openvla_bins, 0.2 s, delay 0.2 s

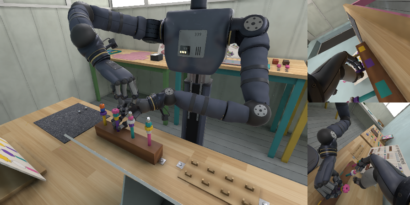R -90 -2 522, 5 91 41, 90 14 -41, 24, tips 15 27 124, 24 65 125, 6 67 126, -10 42 62, -22 40 57. L -128 83 594, -53 61 -58, 83 24 -51, 8, tips 15 -35 125, 24 -58 126, 6 -57 126, -10 -40 66, -21 -39 59. Base. Camera 407, -3 -89 -46

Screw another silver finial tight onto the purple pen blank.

107 121 144 125 54 88 66 128 128 128 128 128 128 128 128 128 128 128 129 128 128 128 128 128 128 128 128 128 0 131 114 118 127 136 124 127 135 123 128 128 127 129 129 127 128 128 128
